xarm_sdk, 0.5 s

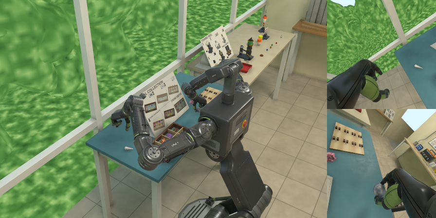R 367 -309 86, 0 0 -100, -58 -82 0, 21, tips 15 22 124, 15 71 125, 6 45 64, -10 42 57, -22 41 52. L 421 376 331, -1 -1 -100, -99 -17 1, 30, tips 15 -16 124, 15 -78 125, 6 -44 74, -10 -40 66, -21 -39 60. Base. Camera -590 1308 1398, 51 -64 -57, -78 -62 0
right.set_servo_cartesian([366.5, -308.8, 85.9, -179.9, 0.1, -35.4])
right.set_gripper_position(182)
right.move_thumb(15.2, 22.3, 124.2)
right.move_index(14.6, 70.9, 125.3)
right.move_middle(6.3, 44.8, 64.0)
right.move_ring(-10.4, 41.7, 57.3)
right.move_little(-21.7, 40.7, 52.3)
left.set_servo_cartesian([420.7, 376.4, 330.7, 179.5, -0.4, -80.2])
left.set_gripper_position(264)
left.move_thumb(15.0, -15.9, 124.3)
left.move_index(15.2, -77.7, 125.1)
left.move_middle(6.3, -43.8, 74.1)
left.move_ring(-10.2, -40.0, 65.8)
left.move_little(-21.0, -39.1, 59.5)
base.move(0.0, 0.0, 0.0)

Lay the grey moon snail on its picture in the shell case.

right.set_servo_cartesian([352.7, -218.2, 85.9, -180.3, 0.5, -75.3])
right.set_gripper_position(49)
right.move_thumb(15.7, 29.0, 123.0)
right.move_index(15.4, 64.1, 124.2)
right.move_middle(6.3, 44.3, 64.2)
right.move_ring(-10.1, 41.6, 57.3)
right.move_little(-21.2, 40.6, 52.9)
left.set_servo_cartesian([421.0, 377.0, 330.0, 179.4, -0.4, -80.2])
left.set_gripper_position(260)
left.move_thumb(14.9, -16.1, 124.3)
left.move_index(15.2, -77.6, 125.1)
left.move_middle(6.3, -43.7, 73.5)
left.move_ring(-10.2, -40.0, 65.4)
left.move_little(-20.6, -39.2, 59.6)
